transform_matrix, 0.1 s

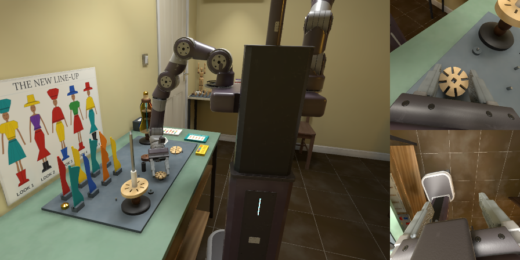R 304 -279 350, 0 0 -100, 0 -100 0, 94. L -75 434 45, -72 -27 -64, -35 94 0, 54. Base. Camera -1003 197 621, 93 8 -35, 10 -99 2
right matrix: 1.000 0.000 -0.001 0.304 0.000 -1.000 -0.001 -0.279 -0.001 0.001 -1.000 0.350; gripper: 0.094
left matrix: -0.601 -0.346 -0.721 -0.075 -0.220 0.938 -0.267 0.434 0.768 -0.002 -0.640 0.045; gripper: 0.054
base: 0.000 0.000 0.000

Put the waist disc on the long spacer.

right matrix: 1.000 0.000 -0.001 0.304 0.000 -1.000 0.000 -0.279 -0.001 0.000 -1.000 0.350
left matrix: -0.600 -0.347 -0.721 -0.084 -0.219 0.938 -0.269 0.438 0.769 -0.004 -0.639 0.076; gripper: 0.044
